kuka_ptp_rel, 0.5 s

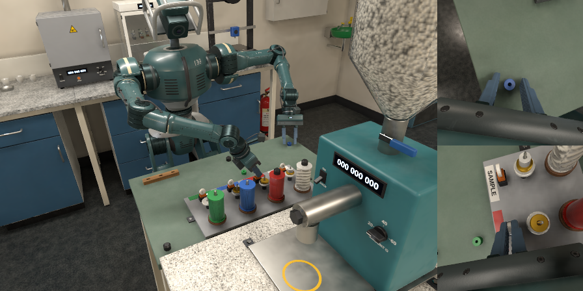R joints 86 5 -103 66 -69 50 -38, 517 115 52, 0 51 -86, 100 1 0, 7. L joints 97 105 -124 125 -103 39 -9, 338 389 19, 43 -25 -87, -49 -87 0, 37. Torso joints 408. Base. Camera 1326 -369 709, -80 33 -50, 41 91 -5

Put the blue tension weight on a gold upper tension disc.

R: PTP_REL {A1 0.26, A2 -0.06, A3 -0.03, A4 0.09, A5 -0.01, A6 0.28, A7 0.33}
R: GRIP(0.0)
L: PTP_REL {A1 0.01, A2 -0.10, A3 -0.21, A4 -0.11, A5 -0.10, A6 -0.22, A7 0.03}
L: GRIP(0.0)
